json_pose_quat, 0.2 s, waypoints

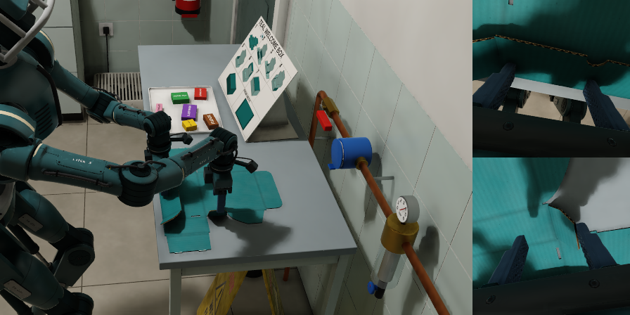R 574 -93 842, 1 3 -100, 1 -100 -3, 61. L 426 42 808, 7 0 -100, 2 -100 0, 86. Base. Camera 331 -1325 1948, 18 78 -60, 98 -17 7
{"right": {"position": [0.574, -0.093, 0.842], "rotation": [0.014, -1.000, -0.005, -0.004], "gripper": 0.061}, "left": {"position": [0.426, 0.042, 0.808], "rotation": [0.002, -0.999, -0.008, -0.036], "gripper": 0.086}, "base": [0.000, 0.000, 0.000]}

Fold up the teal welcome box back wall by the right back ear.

{"right": {"position": [0.573, -0.080, 0.840], "rotation": [0.023, -1.000, -0.005, 0.009], "gripper": 0.048}, "left": {"position": [0.425, 0.043, 0.794], "rotation": [0.000, -1.000, -0.007, -0.025]}}
